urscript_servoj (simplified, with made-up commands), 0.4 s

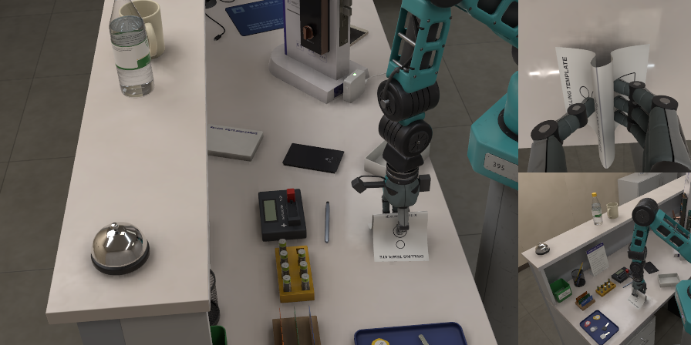R joints 20 45 135 0 1 115, 339 -116 795, 0 0 -100, -71 -70 0, 15, tips 0 -15 119, 19 15 122, 0 15 122, -19 15 122. Camera 1356 502 1894, -56 -54 -63, -66 75 -5
servoj([0.3453, 0.7850, 2.3497, 0.0040, 0.0097, 2.0152])
rq_move(218)
set_thumb([0.000, -0.015, 0.119])
set_index([0.019, 0.015, 0.122])
set_middle([0.000, 0.015, 0.122])
set_ring([-0.019, 0.015, 0.122])

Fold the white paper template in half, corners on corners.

servoj([0.3466, 0.7140, 2.3584, 0.0043, 0.0724, 2.0134])
rq_move(248)
set_thumb([0.000, -0.009, 0.118])
set_index([0.019, 0.008, 0.121])
set_middle([0.000, 0.008, 0.121])
set_ring([-0.019, 0.008, 0.121])
